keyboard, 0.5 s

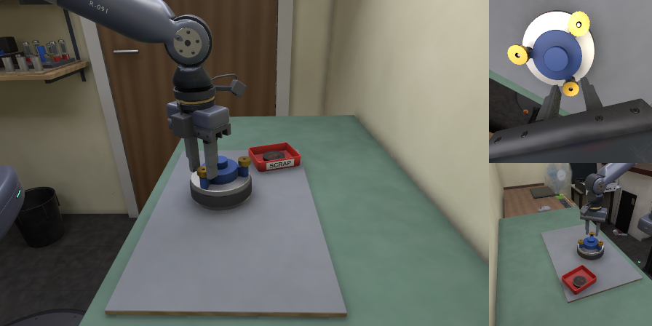R -84 270 504, 1 100 0, 77 -1 -63, 36. Camera 365, -1 46 89, 100 3 0

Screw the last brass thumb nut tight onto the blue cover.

> k1 q55
